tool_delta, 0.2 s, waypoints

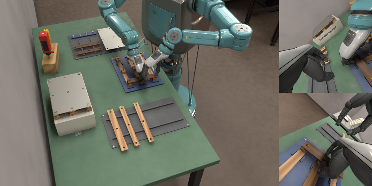R 14 989 1102, 6 100 2, 35 0 -94, 14, tips 18 27 107, 17 66 108, 6 45 62. L 58 892 1021, 0 100 0, 85 0 52, 39, tips 16 -20 124, 21 -73 125, 4 -74 125. Base. Camera 1016, 0 70 71, 100 0 0

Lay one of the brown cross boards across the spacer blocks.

R499500502500500502486t500502499i501494498m500500500 L501500500500500500501t500499500i500500500m500500500 B500499500
